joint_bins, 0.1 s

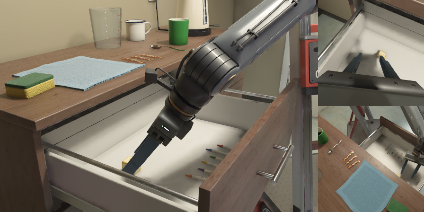R joints 66 61 53 -38 49 73, 358 -858 69, -28 -51 -81, -89 46 1, 68. Torso joints 391. Camera 970 -927 447, -91 19 -37, 21 98 -1

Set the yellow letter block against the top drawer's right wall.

129 126 131 126 130 136 136 128
